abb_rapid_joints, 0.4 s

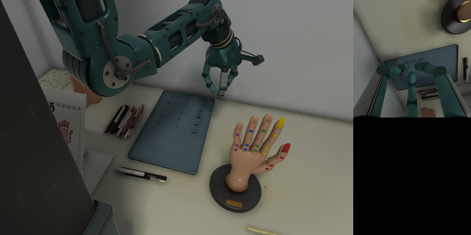R joints 27 0 102 -14 -61 -161, 404 -196 174, 3 -5 -100, -72 69 -6, 14, tips 0 -15 152, 13 8 152, -13 8 152. Torso joints 837. Base. Camera -163 -214 553, 72 19 -67, 28 -96 3
MoveAbsJ [26.9,0.1,102.0,-14.2,-61.1,-161.0], vmax, fine, tool0;
g_MoveTo 13.6;
Set_thumb [0.0,-15.0,152.2];
Set_index [13.2,7.6,152.4];
Set_middle [-13.0,7.5,152.4];
Set_torso [836.6];
Set_base [0.0,0.0,0.0];

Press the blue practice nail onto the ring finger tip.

MoveAbsJ [18.7,3.4,82.0,-13.8,-43.2,-161.3], vmax, fine, tool0;
Set_thumb [0.0,-14.3,151.9];
Set_index [13.4,7.2,152.5];
Set_middle [-13.2,7.3,151.5];
Set_base [0.1,0.0,0.0];
